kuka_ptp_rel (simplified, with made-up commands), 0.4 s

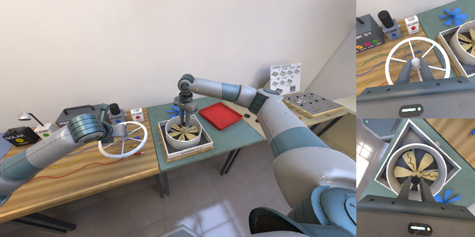R joints 81 41 -79 98 -97 96 -62, 630 -232 113, 0 0 -100, 88 48 0, 29. L joints 63 35 -62 130 -138 98 64, 612 113 156, 60 -14 -78, -23 -97 0, 31. Torso joints 696. Camera 137 -27 610, 72 -24 -65, -32 -95 0

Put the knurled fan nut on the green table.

R: PTP_REL {A1 -0.53, A2 9.01, A3 1.76, A4 4.64, A5 1.05, A6 0.63, A7 10.60}
R: GRIP(0.0)
L: GRIP(20.6)
